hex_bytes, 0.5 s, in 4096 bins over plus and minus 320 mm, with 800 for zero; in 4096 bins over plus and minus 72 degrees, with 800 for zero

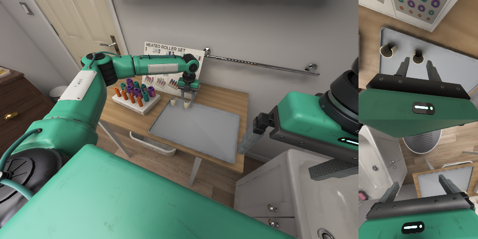R 178 212 81, -1 100 1, -92 -1 38, 110. L 50 479 560, 0 100 0, 97 0 -24, 47. Camera 559, 0 77 63, 100 0 0

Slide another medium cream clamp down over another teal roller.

800800800800800800000808800884800800800923
